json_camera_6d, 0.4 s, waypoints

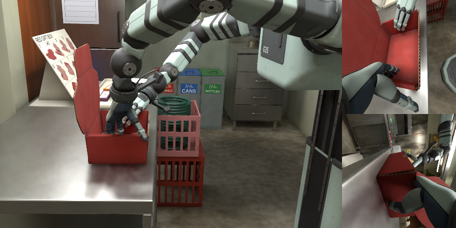R -140 34 1057, -58 80 -11, 4 -12 -99, 18, tips 13 22 105, 18 52 104, 3 54 104, -11 56 103. L -98 66 844, 35 93 10, 71 -19 -68, 81, tips 12 9 104, 18 -88 105, 3 -88 105, -11 -88 102. Base. Camera 1244, 2 -95 -31
{"right": {"position": [-0.140, 0.034, 1.057], "rotation": [0.811, 0.584, -0.039, 0.036, -0.116, -0.993], "gripper": 0.018, "thumb": [0.013, 0.022, 0.105], "index": [0.018, 0.052, 0.104], "middle": [0.003, 0.054, 0.104], "ring": [-0.011, 0.056, 0.103]}, "left": {"position": [-0.098, 0.066, 0.844], "rotation": [0.613, -0.313, 0.726, 0.708, -0.192, -0.680], "gripper": 0.081, "thumb": [0.012, 0.009, 0.104], "index": [0.018, -0.088, 0.105], "middle": [0.003, -0.088, 0.105], "ring": [-0.011, -0.088, 0.102]}, "base": [0.000, 0.000, 0.000]}

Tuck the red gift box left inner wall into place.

{"right": {"position": [-0.139, 0.047, 1.065], "rotation": [0.803, 0.595, -0.028, 0.042, -0.103, -0.994], "gripper": 0.018, "thumb": [0.013, 0.022, 0.105], "index": [0.017, 0.052, 0.104], "middle": [0.003, 0.053, 0.104], "ring": [-0.011, 0.056, 0.103]}, "left": {"position": [-0.093, 0.062, 0.855], "rotation": [0.377, -0.402, 0.834, 0.828, -0.258, -0.498], "gripper": 0.081, "thumb": [0.013, 0.014, 0.102], "index": [0.017, -0.092, 0.102], "middle": [0.003, -0.093, 0.104], "ring": [-0.011, -0.093, 0.101]}, "base": [0.000, 0.000, 0.000]}
